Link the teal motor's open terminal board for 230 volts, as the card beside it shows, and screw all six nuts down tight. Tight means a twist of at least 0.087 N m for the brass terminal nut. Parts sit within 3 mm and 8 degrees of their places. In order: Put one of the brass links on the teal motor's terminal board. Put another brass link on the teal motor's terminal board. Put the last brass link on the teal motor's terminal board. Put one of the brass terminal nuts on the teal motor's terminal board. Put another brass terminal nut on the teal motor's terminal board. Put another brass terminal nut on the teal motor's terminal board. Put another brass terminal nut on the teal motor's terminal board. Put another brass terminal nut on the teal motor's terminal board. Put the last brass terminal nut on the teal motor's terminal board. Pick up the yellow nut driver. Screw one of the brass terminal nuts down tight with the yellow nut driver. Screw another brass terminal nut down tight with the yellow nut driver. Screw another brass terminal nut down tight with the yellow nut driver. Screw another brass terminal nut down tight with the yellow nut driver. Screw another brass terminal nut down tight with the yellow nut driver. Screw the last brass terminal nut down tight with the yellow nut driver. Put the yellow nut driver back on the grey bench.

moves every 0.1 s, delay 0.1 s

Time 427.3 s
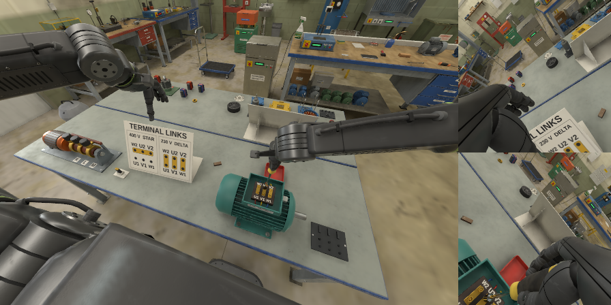C550 R540597321504600492525507597021t513521605i518552604m504559604r490549601l477553591e596519274 L450565352500600500487500401081t513510603i518411604m503410605r489410602l476412586e390522278

R503491501501536498500
R502488499501507499500
R501489497500475500500
R500493494500452500500
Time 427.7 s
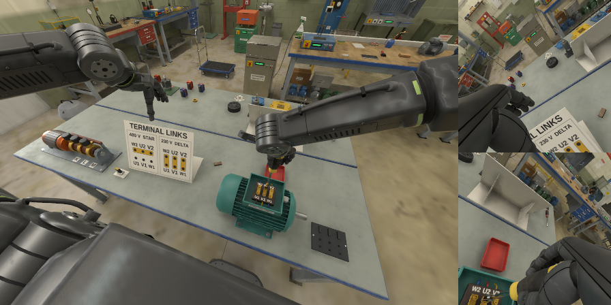C550 R541595322501600492567505574021t513521605i518552605m504559605r490550601l477553591e582510276 L450565351500600500487500401081t513510603i518411604m503410605r489410602l476412586e391521278

R500496493500440500500
R500497493500436500500e544506476
R500498493500435500500e541506475
R501498494500436500500e534505476
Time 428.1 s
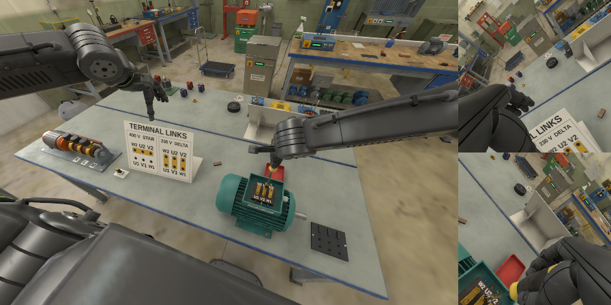C550 R540594321506600493511506599021t513521605i518552605m504559605r490550601l477553591e594511270 L450565351500600500487500401081t513510603i518411604m503410605r489410602l476412586e390522278

R502498494501439501500e532512479
R503497496501441502500e532523484
R504497496501443502500e533539490
R504498497501443501500
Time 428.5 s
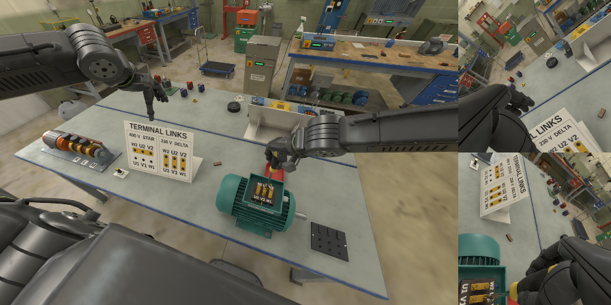C550 R541594319510600498442507581021t513521605i518552605m504559605r490550601l477553591e605514263 L450565351500600500487500401081t513510603i518411604m503410605r489410602l476412586e390522278

R505498497500442501500
R505498497500438501500
R504498498499436502500
R504498498499436502500e486533524
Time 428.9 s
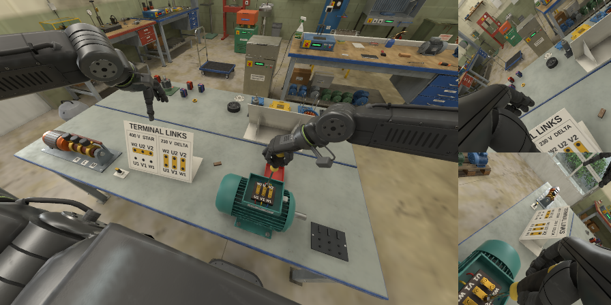C550 R542593319509599505404507526021t513521605i518552605m504559605r490550601l477553591e613530263 L450565351500600500487500401081t513510603i518411604m503410605r489410602l476412586e389522278

R502498498499452502500
R501498498500472502500
R500498498500490501500
hold
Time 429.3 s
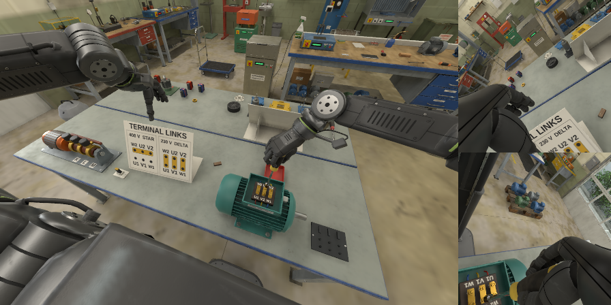C550 R543593319503600508406505467021t513521605i518552605m504559605r490550601l477553591e610539269 L450565351500600500487500401081t513510603i518411604m503410605r489410602l476412586e390522277

R501499498
hold
R501506499
R500513499500500499500
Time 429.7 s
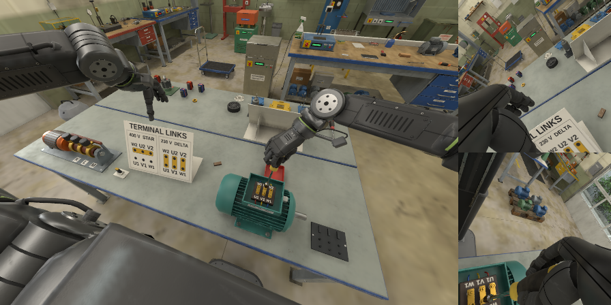C550 R543593319503600508406505465021t513521605i518552605m504559605r490550601l477553591e609539269 L450565351500600500487500401081t513510603i518411604m503410605r489410602l476412586e390522278

R500515499
R500512498501502499500
R500506498501520500500
R499502498501544500500e514484483
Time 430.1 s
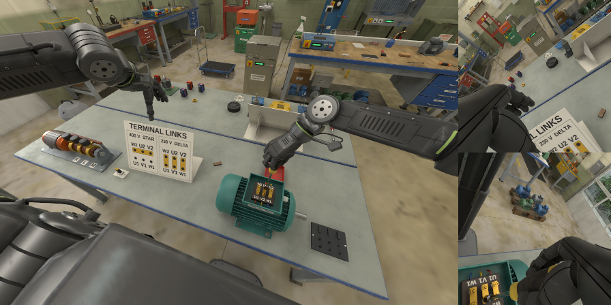C550 R543597319503600508406506466021t513521605i518552605m504559605r490550601l477553591e609541270 L450565351500600500487500401081t513510603i518411604m503410605r489410602l476412586e390522278

R497502498500560500500
R497502499500565501500e505458483
R497502500500563501500
R497502500500559501500e487458497
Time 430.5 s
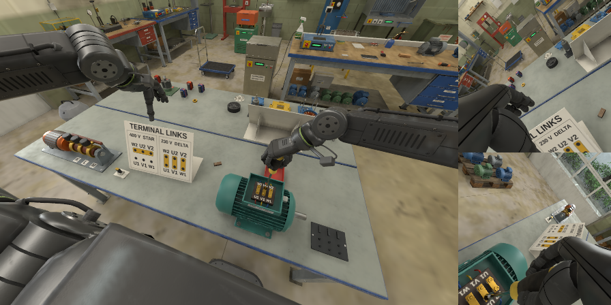C550 R542598320509599505403508523021t513521605i518552604m504559604r490549601l477553591e613533265 L450565352500600500487500401081t513510603i518411604m503410605r489410602l476412586e390522278

R497502500500556501500e490483503
R497502501501560501500
R499502503501567500500
R500501505502573500500t503529489i499487495m500491497r501497499e470500528
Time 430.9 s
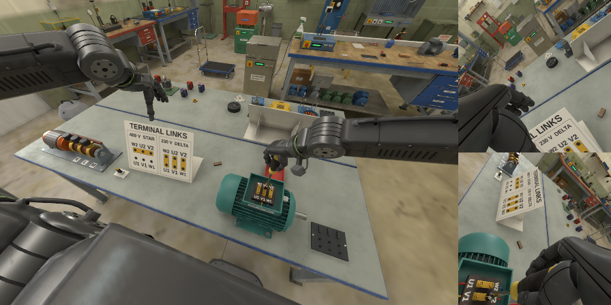C550 R541597319510599499433508574021t513521605i518552604m504558604r490549601l477553591e610523264 L450565352500600500487500401081t513510603i518411604m503410605r489410602l476412586e390522278

R500501505502575500500e453487533
R500502505502575500500e436468531
R502501505501575499500e435473528
R503496503501558498500e453485519
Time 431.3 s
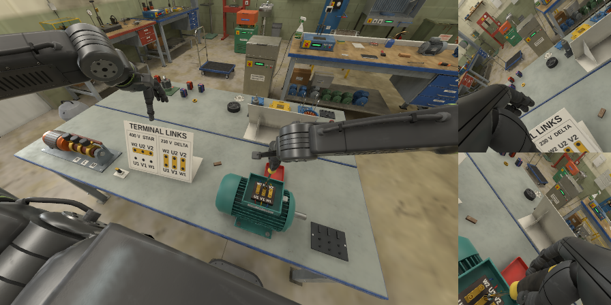C550 R540598321504600492521507597021t514521605i519552604m503558604r490549601l477553591e596520274 L450565352500600500487500401081t513510603i518411604m503410605r489410602l476412586e390521278

R502490500e477494509
R502488497501496499500e502494496
R501490495500462500500e524494484
R500494493500439500500e539498476
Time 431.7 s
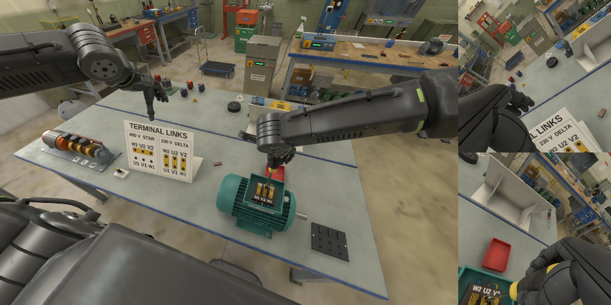C550 R541595322501600491563506577021t515521605i519552605m503558604r490549601l477553591e587515277 L450565351500600500487500401081t513510603i518411604m503410605r489410602l476412586e391521277

R500496492500429500500t500528489i498486495r500498499e546503471
R500497492500425500500e545506470
R501498493500425501500e539506471
R502498494501429501500
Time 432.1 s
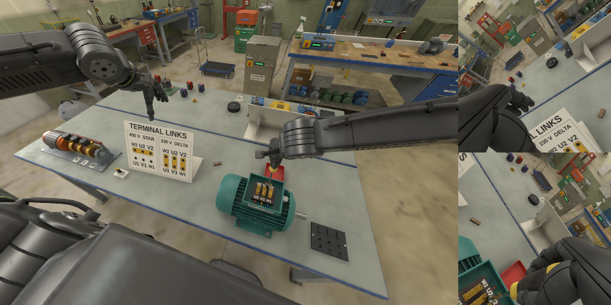C550 R540594320508599493492507599021t514522604i518553605m503559604r490549601l477553591e600515269 L450565351500600500487500401081t513510603i518411604m503410605r489410602l476412586e390522278

R503497496501436502500e526517484
R503496497501441502500e527537492
R504497498501441502500
R505498498500438502500
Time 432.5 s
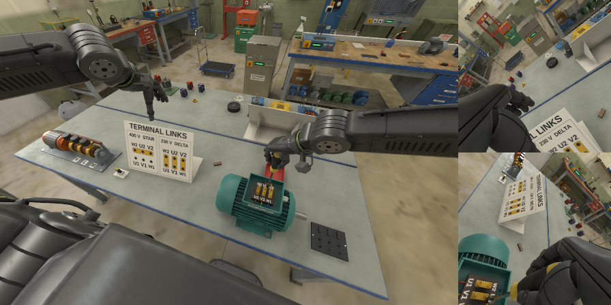C550 R541594319511599500424508564021t514522604i518553605m503559604r490549601l477553591e609520262 L450565351500600500487500401081t513510603i518411604m503410605r489410602l476412586e390522278

R506498498500433502500
R505498498499430502500e488540524
R503497498500443502500e484524522
R501498498500466502500t499528489m501490497
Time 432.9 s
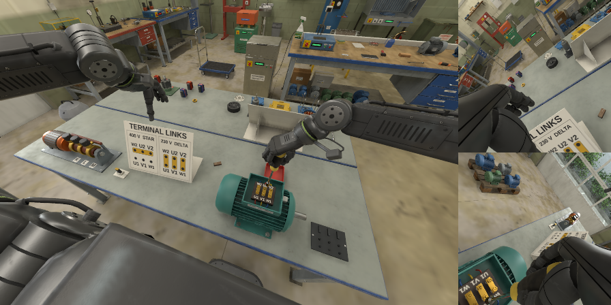C550 R543593319507599507400508494021t514522604i518553605m503559604r490549601l477553591e612537266 L450565351500600500487500401081t513510603i518411604m503410605r489410602l476412586e389522278

hold
hold
hold
R510504496499500504500
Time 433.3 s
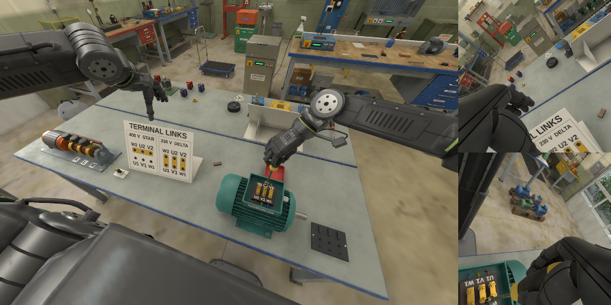C550 R543593319503600509406506465021t513522604i518553605m503559605r490550601l477553591e610539269 L450565351500600500487500401081t513510603i518411604m503410605r489410602l476412586e390522277

R517509496498500509500
R519512495498500510500
R516512496499500508500
R509509497500500505500
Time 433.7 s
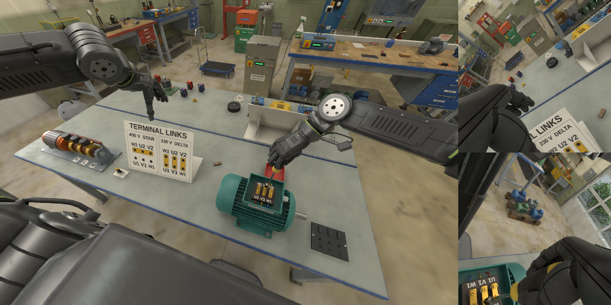C550 R547595318496600507406498465021t513522604i518553605m503559605r490550601l477553591e613544266 L450565351500600500487500401081t513510603i518411604m503410605r489410602l476412586e390522278

R503507498500503502500
R498505499498520501500e508498490
R494504499496535500500e511493486
R495504499496532501500e510493487
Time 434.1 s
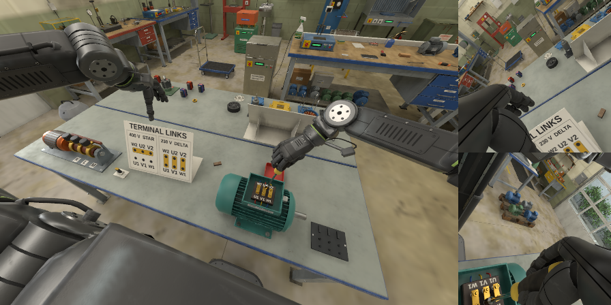C550 R548597318492599507405494471021t513522604i518553605m503559604r490550601l477553591e615546264 L450565351500600500487500401081t513510603i518411604m503410605r489410602l476412586e390522278

R497501499498519501500
R500502498499507501500
hold
hold
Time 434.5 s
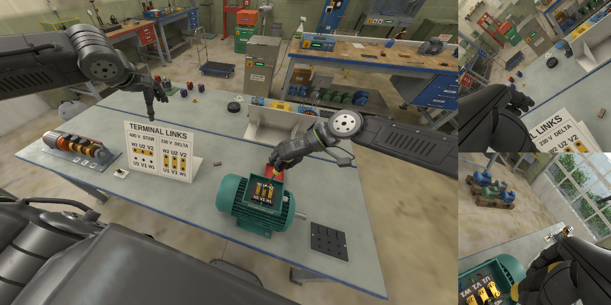C550 R547598318493600506400493499021t512522604i518553605m503559605r490550601l477553591e618544260 L450565352500600500487500401081t513510603i518411604m503410605r489410602l476412586e390522278

R498502499497519500500
R497501499495535500500
R497501499496534501500e505482490
R499501498498520501500
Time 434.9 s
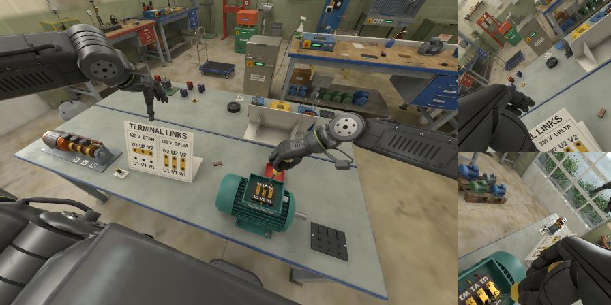C550 R547598318494600504402493517021t512522604i518553605m503559605r490550601l477553591e619542258 L450565352500600500487500401081t513510603i518411604m503410605r489410602l476412586e390522278

hold
hold
hold
R499502499498518500500
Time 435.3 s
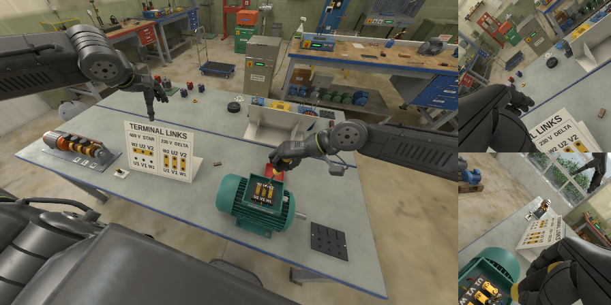C550 R546598318493600504406492533021t512522604i518553605m503559605r490550601l477553591e620539257 L450565352500600500487500401081t513510603i518411604m503410605r489410602l476412586e390522278

R498502500496534500500e492465500
R497501499496534500500
R498501498497521501500
hold
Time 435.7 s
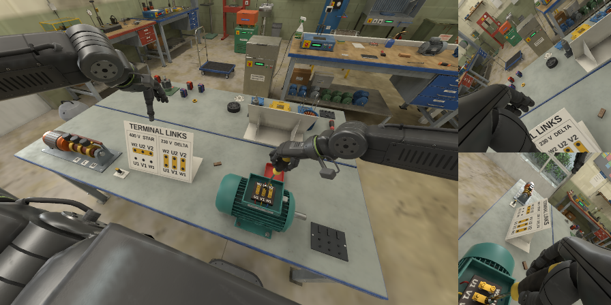C550 R546598319494600502419494558021t512522604i518553605m503559605r490550601l477553591e618530256 L450565351500600500487500401081t513510603i518411604m503410605r489410602l476412586e389522278

hold
hold
R496499498498513497500e488484508
R490499499496527494500t502527489m501489496r501497499e484484514
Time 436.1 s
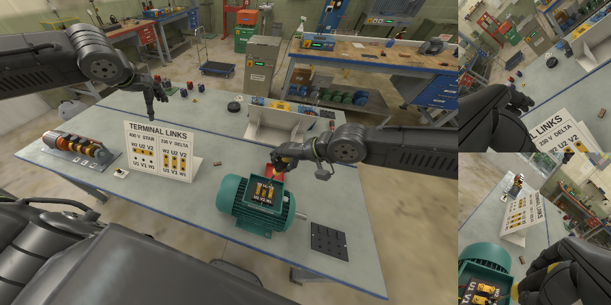C550 R546598318494600502423494564021t512522604i518553605m503559605r490551601l477553591e617528256 L450565351500600500487500401081t513510603i518411604m503410605r489410602l476412586e390522278

R486499502496539492500e477485522
R485499505497547492500e473494528
R487499506499545493500e472495529
R492499504500532496500
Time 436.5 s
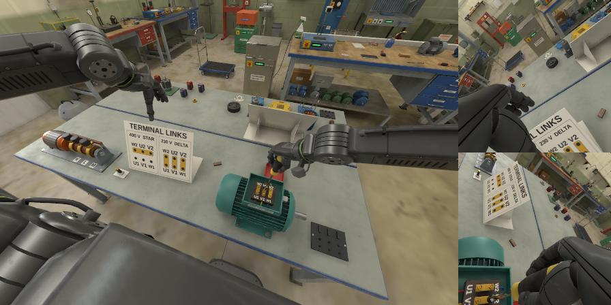C550 R542598319502600497452503588021t512521604i518552605m503559604r490551601l477553591e611523262 L450565351500600500487500401081t513510603i518411604m503410605r489410602l476412586e390522278

hold
Rt505529489i499487495m500490497
hold
hold
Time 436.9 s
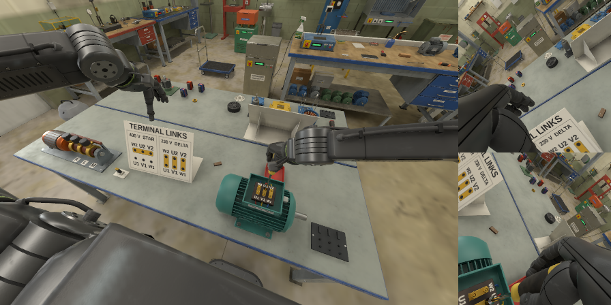C550 R540598320504600496478505597022t510521604i518552605m504559604r490552602l477553591e606523267 L450565351500600500487500401081t513510603i518411604m503410605r489410602l476412586e390522277

R500499499500518499500
R500499501500532499500t507529489
R500499501500531500500
hold
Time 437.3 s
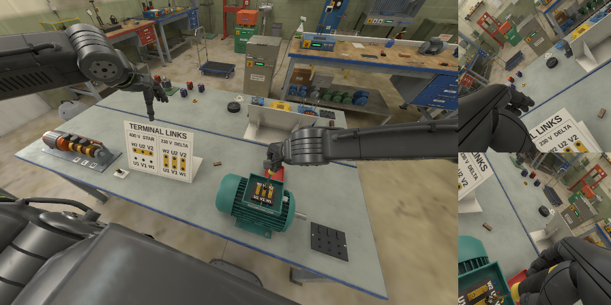C550 R540598320504600495494505600022t510521604i518552605m503559605r490552602l477553591e603523270 L450565351500600500487500401081t513510603i518411604m503410605r489410602l476412586e389522278

R501499499500507500500
Re497497501
Rt509529489
hold
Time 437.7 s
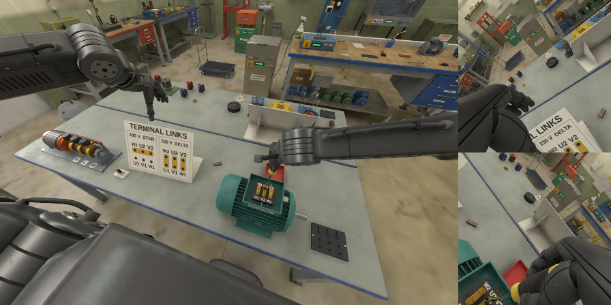C550 R540598321503600495509505599022t510521604i518552605m503559605r490552602l477553591e602523271 L450565351500600500487500401081t513510603i518411604m503410605r489410602l476412586e390522278

R500499498
R500499498500499500500
R501499497500491500500
R501499496500481500500
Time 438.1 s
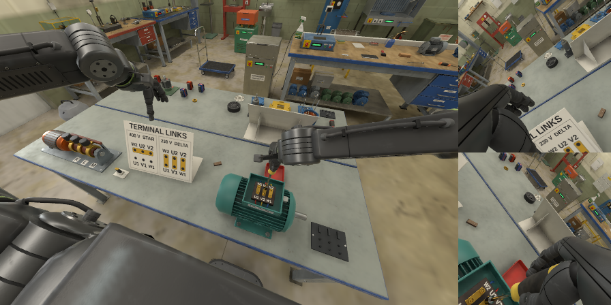C550 R540598321503600495509505599022t511521604i518552605m503559605r490552602l477553591e601522271 L450565351500600500487500401081t513510603i518411604m503410605r489410602l476412586e390522278

R501499496500476500500
R502499497500478500500e511500490
R501499498500486500500
R500499498500493501500
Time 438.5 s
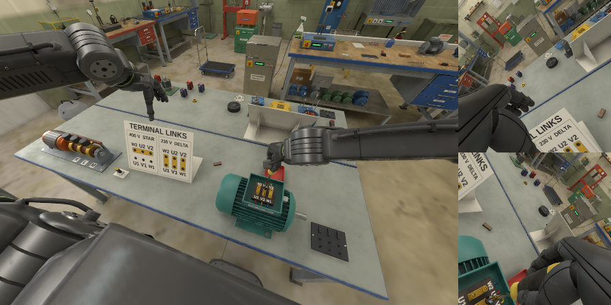C550 R540598320505600496485505599021t515522604i518553605m503559605r490550601l477553591e605523268 L450565351500600500487500401081t513510603i518411604m503410605r489410602l476412586e390522278

R500499498i499484494m501490497
Rt501527490
hold
R501498498
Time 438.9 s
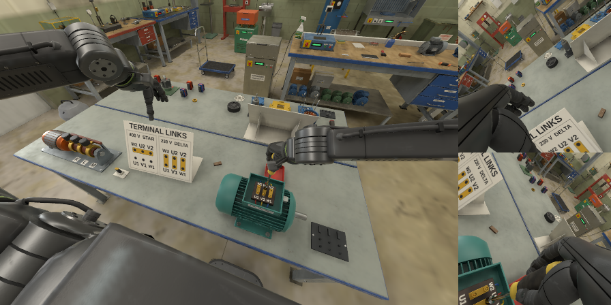C550 R540598320504600496479505598021t517522604i518554605m503559605r490549601l477553591e606523267 L450565351500600500487500401081t513510603i518411604m503410605r489410602l476412586e390522278

R501491498
R500485498500496500500t500527490r500499500
R497484495500476500500e507491489
R494490491500454500500t499527490e511494486
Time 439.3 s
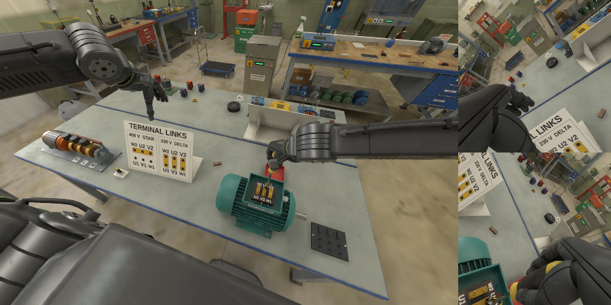C550 R540595320504600496476505597021t516522605i518554605m503559605r490549601l477553591e606522266 L450565351500600500487500401081t513510603i518411604m503410605r489410602l476412586e390521278

R494495490500440500500e513502488
R495497491501438501500e515522494
R495497493501437501500e515542502
R494498493500433501500t499527489e509552511
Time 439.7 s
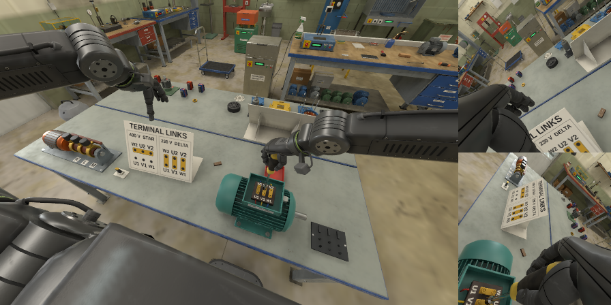C550 R538594317507600499422506562021t516522605i517553605m503559605r490549601l477553591e610522263 L450565351500600500487500401081t513510603i518411604m503410605r489410602l476412586e390522278

R494498492500429501500e496549520
R493498492499428502500e483538527
R494498493499442503500e480521524
R495498495499465502500t498527489m501489496r501498499
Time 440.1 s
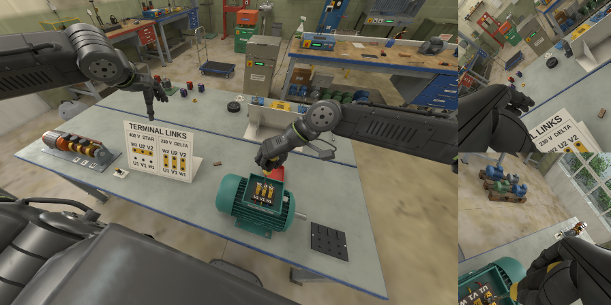C550 R536593315506600505401506486021t515522605i517553605m503559605r490550602l477553591e610537268 L450565351500600500487500401081t513510603i518411604m503410605r489410602l476412586e389522278

R498498497500485501500
hold
hold
R502500498
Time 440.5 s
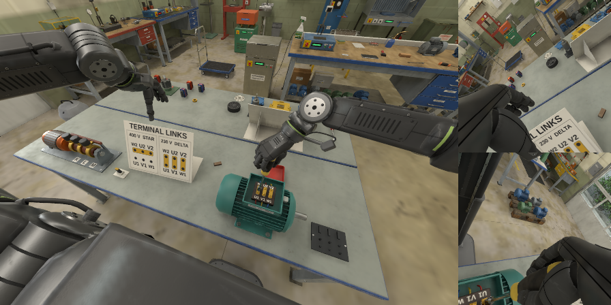C550 R535593315503600505406505465021t514522604i517553605m502559605r490550602l477553591e607539272 L450565351500600500487500401081t513510603i518411604m503410605r489410602l476412586e390522278

R501506499499500500500
R500511501
R500512500
R500509500500504500500
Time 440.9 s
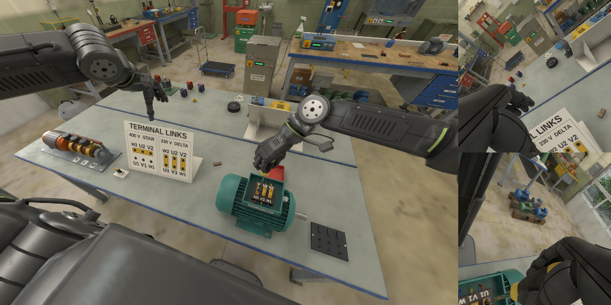C550 R535595315503600504406504465021t514522604i517553605m502559605r490550602l477553591e607541272 L450565351500600500487500401081t513510603i518411604m503410605r489410602l476412586e390522278

R499505498500522500500
R499503497500543500500e515482483
R499503498500559500500
R498503498500565501500t499528489i499486495
